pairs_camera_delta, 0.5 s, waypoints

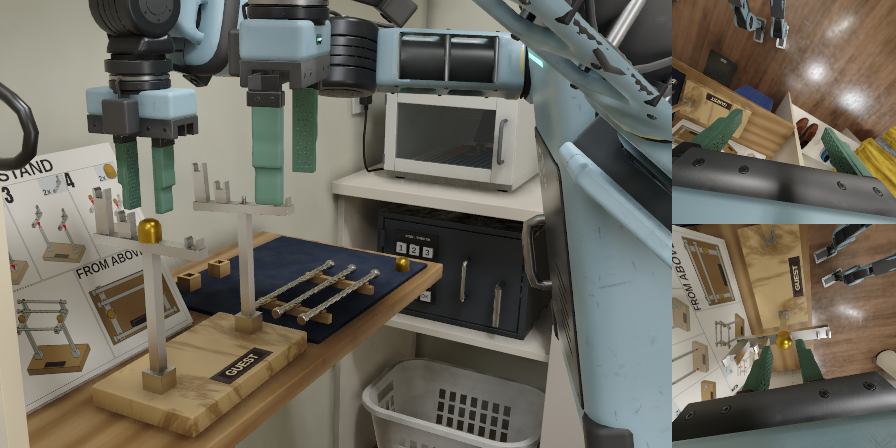R -207 -27 817, 0 96 26, 91 11 -39, 33. L -39 -43 609, -2 96 28, -17 27 -95, 110. Base. Camera 462, 2 -96 -28

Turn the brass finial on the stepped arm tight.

R: position x=+0 y=+14 z=+4 rotation rx=+0.2 ry=-49.1 rz=-13.5 | L: position x=+0 y=+0 z=+1 | base forward=+0 left=+0 turn_left=+0.0
